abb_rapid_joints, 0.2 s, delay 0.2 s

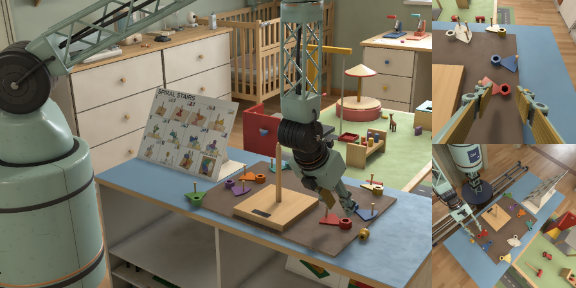R joints 45 60 120 -39 -35 2, 670 -468 98, 57 -6 -82, -13 -99 -2, 54. Torso joints 245. Camera -589 -1068 839, 71 60 -37, 63 -78 -4
MoveAbsJ [45.0,60.3,119.5,-39.2,-34.9,1.9], vmax, fine, tool0;
g_MoveTo 54.1;
Set_torso [245.0];

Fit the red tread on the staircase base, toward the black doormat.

MoveAbsJ [44.5,60.8,119.5,-35.6,-35.9,-0.2], vmax, fine, tool0;
